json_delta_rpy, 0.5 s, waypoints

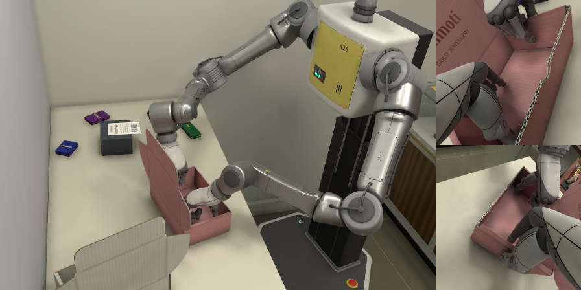R 629 -51 47, 2 -21 -98, -7 97 -21, 2, tips 17 38 132, 18 64 134, 7 49 68, -11 47 60. L 617 111 13, 0 1 -100, -83 56 0, 75, tips 9 11 132, 16 -114 134, 7 -47 80, -11 -43 71. Base. Camera 1066 1033 1037, -39 -72 -58, -90 43 7

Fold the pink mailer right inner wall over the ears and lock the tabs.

{"right": {"position": {"x": 0.6, "y": -3.0, "z": 3.6}, "rotation": {"roll": 15.5, "pitch": 1.0, "yaw": 0.3}, "grip": 0.00, "thumb": {"thumb_x": -1.9, "thumb_y": 13.0, "thumb_z": -3.5}, "index": {"index_x": 1.9, "index_y": -11.6, "index_z": -2.9}, "middle": {"middle_x": -0.1, "middle_y": 0.1, "middle_z": 0.6}, "ring": {"ring_x": 0.0, "ring_y": 0.0, "ring_z": -0.1}}, "left": {"position": {"x": -0.7, "y": -0.6, "z": -13.9}, "rotation": {"roll": -0.6, "pitch": 0.1, "yaw": -0.8}, "grip": 0.58, "thumb": {"thumb_x": 0.9, "thumb_y": -5.5, "thumb_z": 1.3}, "index": {"index_x": 1.7, "index_y": -6.4, "index_z": -3.2}, "middle": {"middle_x": 0.0, "middle_y": 0.1, "middle_z": -0.4}, "ring": {"ring_x": 0.0, "ring_y": -0.3, "ring_z": -0.2}}, "base": {"forward": 0.0, "left": -0.1, "turn_left": 0.0}}
